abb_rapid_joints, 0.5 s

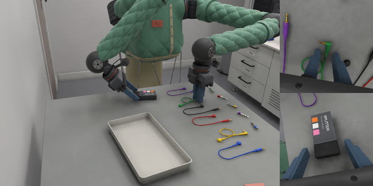R joints 121 -14 133 122 -91 -91 11, 617 -370 22, 21 68 -71, 95 -30 0, 72. L joints 89 15 -92 94 88 -88 -11, 745 -141 16, 0 -1 -100, 100 0 0, 25. Torso joints 531. Camera 1528 -729 526, -82 34 -46, 39 92 0
T_ROB_R: MoveAbsJ [121.1,-13.6,133.2,122.4,-91.1,-90.5,10.8], vmax, fine, tool0;
T_ROB_R: g_MoveTo 72.0;
T_ROB_L: MoveAbsJ [89.0,14.7,-91.8,93.7,88.4,-87.5,-11.0], vmax, fine, tool0;
T_ROB_L: g_MoveTo 24.5;
Set_torso [531.3];

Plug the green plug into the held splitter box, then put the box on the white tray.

T_ROB_R: MoveAbsJ [120.7,-13.6,133.2,122.2,-91.0,-90.3,10.9], vmax, fine, tool0;
T_ROB_R: g_MoveTo 36.0;
T_ROB_L: MoveAbsJ [89.0,14.5,-92.1,93.7,88.1,-87.7,-10.7], vmax, fine, tool0;
T_ROB_L: g_MoveTo 0.0;
